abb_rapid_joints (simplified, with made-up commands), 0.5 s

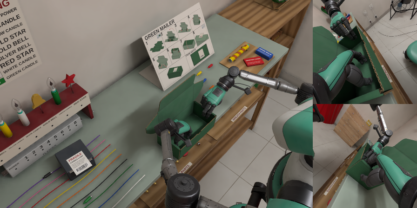R joints 16 59 -9 98 114 -70 -82, 461 -266 52, 20 33 -92, 10 93 36, 5, tips 15 36 123, 23 57 125, 6 55 126, -10 44 56, -22 42 51. L joints 96 10 -108 67 -52 48 118, 505 -102 17, 1 0 -100, 19 98 0, 56, tips 15 -11 125, 23 -82 126, 6 -82 125, -10 -40 66, -21 -39 60. Torso joints 221. Base. Camera 221 587 1142, 33 -55 -76, -86 -51 0
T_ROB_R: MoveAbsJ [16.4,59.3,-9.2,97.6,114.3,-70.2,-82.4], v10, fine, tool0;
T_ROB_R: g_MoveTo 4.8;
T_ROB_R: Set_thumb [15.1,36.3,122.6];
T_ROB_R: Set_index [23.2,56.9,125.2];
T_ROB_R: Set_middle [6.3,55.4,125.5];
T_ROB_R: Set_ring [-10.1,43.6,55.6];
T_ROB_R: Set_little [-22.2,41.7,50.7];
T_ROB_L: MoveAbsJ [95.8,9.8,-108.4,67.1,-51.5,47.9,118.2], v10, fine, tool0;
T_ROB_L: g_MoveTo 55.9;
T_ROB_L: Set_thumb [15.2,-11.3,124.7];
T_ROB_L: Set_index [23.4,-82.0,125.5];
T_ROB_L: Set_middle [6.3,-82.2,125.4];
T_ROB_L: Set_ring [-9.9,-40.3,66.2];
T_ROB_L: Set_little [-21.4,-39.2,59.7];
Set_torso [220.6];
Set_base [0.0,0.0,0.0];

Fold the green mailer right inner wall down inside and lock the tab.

T_ROB_R: MoveAbsJ [19.8,60.2,-13.7,99.0,107.4,-68.7,-77.4], v40, fine, tool0;
T_ROB_R: g_MoveTo 0.0;
T_ROB_R: Set_thumb [16.1,44.6,120.1];
T_ROB_R: Set_index [21.9,48.4,122.1];
T_ROB_R: Set_middle [5.5,46.8,121.1];
T_ROB_R: Set_ring [-10.3,43.7,56.4];
T_ROB_R: Set_little [-22.0,42.2,50.8];
T_ROB_L: MoveAbsJ [94.3,8.9,-108.8,65.3,-51.8,47.9,117.2], v30, fine, tool0;
T_ROB_L: g_MoveTo 52.2;
T_ROB_L: Set_thumb [16.1,-14.7,124.5];
T_ROB_L: Set_index [23.5,-82.9,125.6];
T_ROB_L: Set_middle [6.3,-80.7,125.5];
T_ROB_L: Set_ring [-10.3,-39.9,65.5];
T_ROB_L: Set_little [-21.1,-39.2,59.7];
Set_torso [219.3];
Set_base [0.1,0.1,0.0];
